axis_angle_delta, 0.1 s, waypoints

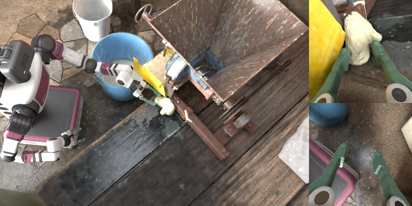R 281 -158 376, 49 47 -73, 43 -86 -27, 51. L 693 30 607, 90 -37 -24, -38 -93 0, 46. Camera 594 -554 2141, 6 34 -94, 99 8 9

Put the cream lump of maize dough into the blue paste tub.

right position: 0.1 0.0 -0.1; rotation: -0.31 0.94 0.16 0.1
left position: 2.8 -0.7 -0.8; rotation: 0.12 -0.20 0.97 1.3; gripper: 4.7
